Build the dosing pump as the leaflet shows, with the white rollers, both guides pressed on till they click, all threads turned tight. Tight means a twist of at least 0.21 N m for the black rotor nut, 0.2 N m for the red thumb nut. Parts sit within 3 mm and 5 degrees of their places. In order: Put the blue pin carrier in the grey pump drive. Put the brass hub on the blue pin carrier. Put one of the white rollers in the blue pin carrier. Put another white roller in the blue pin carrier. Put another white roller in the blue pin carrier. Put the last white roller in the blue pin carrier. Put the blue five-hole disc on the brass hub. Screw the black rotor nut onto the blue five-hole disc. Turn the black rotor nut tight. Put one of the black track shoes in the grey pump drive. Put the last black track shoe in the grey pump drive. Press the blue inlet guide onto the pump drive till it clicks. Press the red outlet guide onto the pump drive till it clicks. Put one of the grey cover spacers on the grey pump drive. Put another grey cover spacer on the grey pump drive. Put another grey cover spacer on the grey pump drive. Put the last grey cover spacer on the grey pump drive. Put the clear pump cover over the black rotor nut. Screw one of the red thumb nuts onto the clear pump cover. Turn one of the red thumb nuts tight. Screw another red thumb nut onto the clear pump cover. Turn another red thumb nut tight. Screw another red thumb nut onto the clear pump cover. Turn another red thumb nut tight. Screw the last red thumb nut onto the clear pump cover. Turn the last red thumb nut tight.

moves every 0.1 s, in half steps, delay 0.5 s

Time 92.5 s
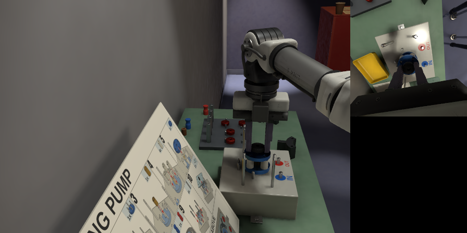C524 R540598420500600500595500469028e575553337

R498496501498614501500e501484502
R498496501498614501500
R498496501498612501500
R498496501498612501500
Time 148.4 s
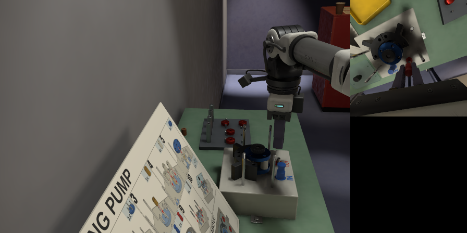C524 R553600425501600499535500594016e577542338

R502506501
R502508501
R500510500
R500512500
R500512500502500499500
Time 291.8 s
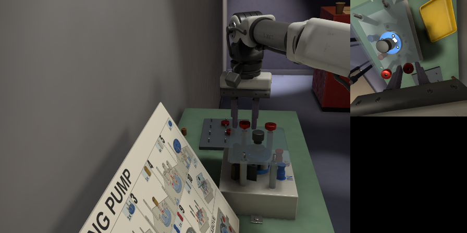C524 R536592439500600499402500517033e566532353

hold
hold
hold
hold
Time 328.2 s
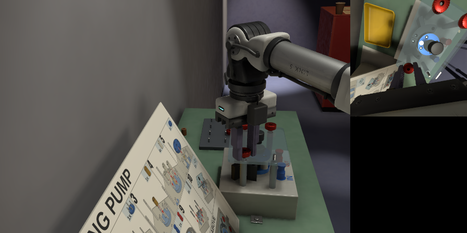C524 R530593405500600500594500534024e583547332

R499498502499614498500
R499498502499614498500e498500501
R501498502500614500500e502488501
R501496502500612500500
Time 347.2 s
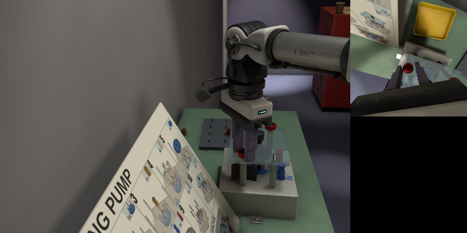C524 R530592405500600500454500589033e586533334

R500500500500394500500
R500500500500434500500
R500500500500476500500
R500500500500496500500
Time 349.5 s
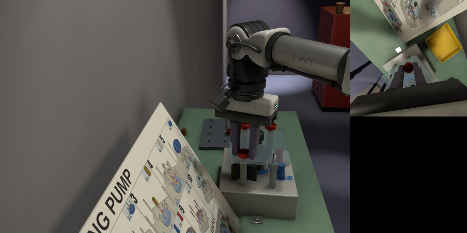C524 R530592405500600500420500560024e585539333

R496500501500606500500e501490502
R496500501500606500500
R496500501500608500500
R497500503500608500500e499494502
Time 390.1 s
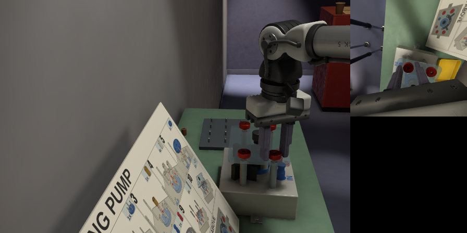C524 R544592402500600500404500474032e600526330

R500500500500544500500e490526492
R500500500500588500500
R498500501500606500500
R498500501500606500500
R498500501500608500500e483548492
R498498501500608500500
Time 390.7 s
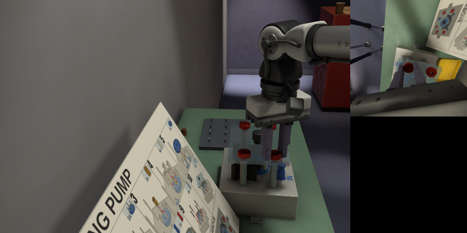C524 R544592402500600500403500477024e600526330

R496498501500606500500
R496498501500606500500
R496498501500606500500
R496498501501608502500
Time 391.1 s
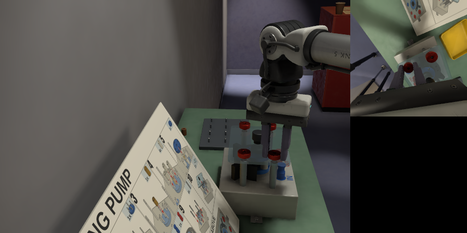C524 R545592402500600500414500552024e597535328

R496498501501608502500e496508501
R494498502501606502500
R495498504501606502500e497498503
R495498504502608499500e500494500
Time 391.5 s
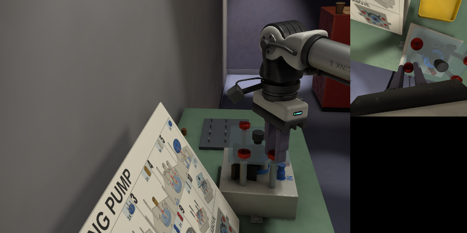C524 R545592402501600500477500597024e594544326

R497498503502608499500e500498500
R497498503502606501500e502494501
R497498503502606501500
R497498505502608499500e498500501
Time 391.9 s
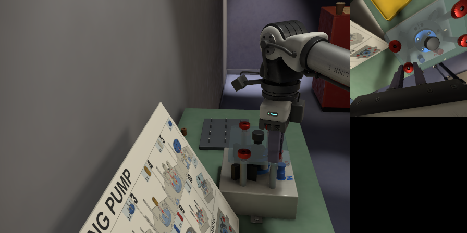C524 R545592402500600500552500585024e593548326

R497498505502608499500e500496500
R497498505502608499500
R499498504500608500500e500496500
R499498504500608500500e500494500
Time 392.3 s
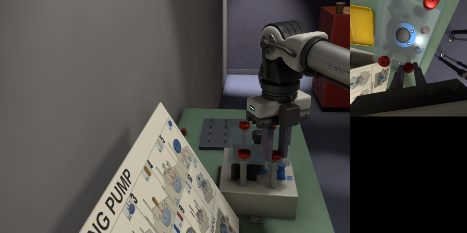C524 R545592402500600500597500523024e593547326

R499498504500608500500e496502501
R499498502502610499500e502496499
R499498502502610499500
R499498502500602500500e502486501
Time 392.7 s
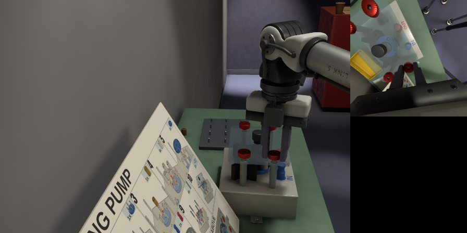C524 R544593402500600500584500446024e593549326

R499498502500566500500
R501498502500526500500e504484501
hold
hold
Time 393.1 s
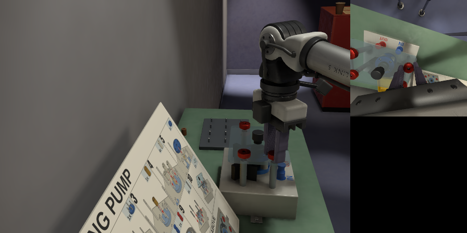C524 R544592402500600500522500402025e593548326

R501498502500502500510
R501498502500502500509
hold
hold
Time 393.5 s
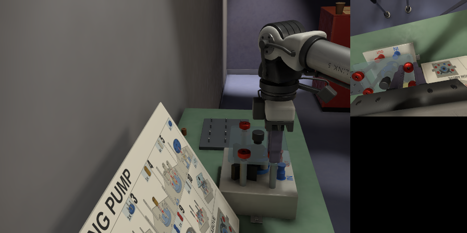C524 R544592402500600500484500401024e593546326

R499498498
R501484498500498500500
R504466499500494500517
R509454495500484500500
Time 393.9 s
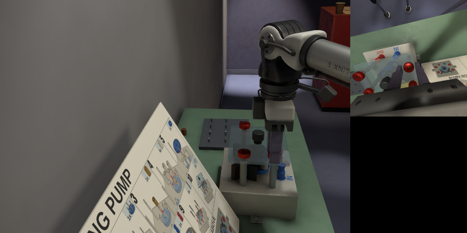C524 R544592402500600500483500401034e593545326

R514448492500474500500
R525446487500470500500
R533446485500466500500
R537446484500466500500
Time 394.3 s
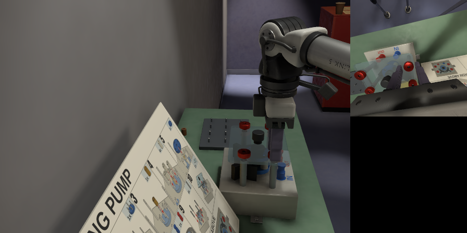C524 R544590402500600500484500401033e593545327

R537448484500466500500
R535454484499470498500
R530462488499474498500
R522470490500480500500
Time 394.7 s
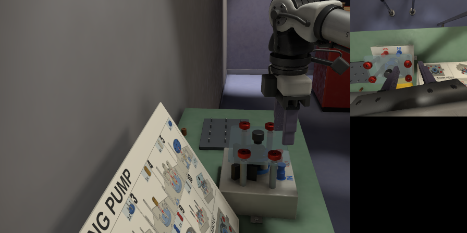C524 R549579400500600500503500400050e598538326

R515478494500486500500
R508488498
Re507490502
hold
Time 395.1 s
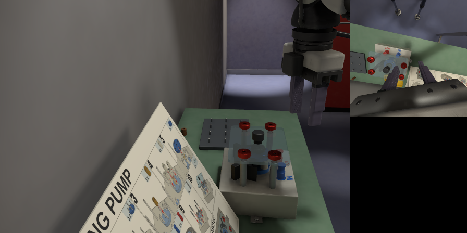C524 R556568397500600500526500404050e607532325

hold
hold
hold
hold
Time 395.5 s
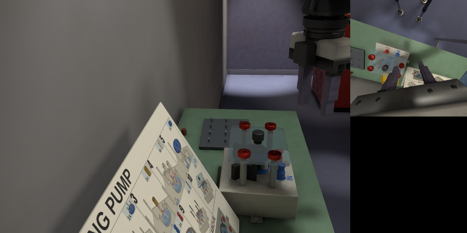C524 R559564396500600500534500406050e612529325

hold
hold
hold
hold
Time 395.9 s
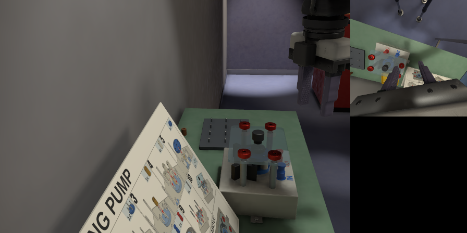C524 R559564396500600500534500406050e612528325

hold
hold
hold
hold
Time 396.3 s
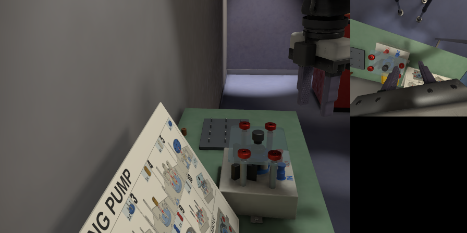C524 R559564396500600500534500406050e612528325

done
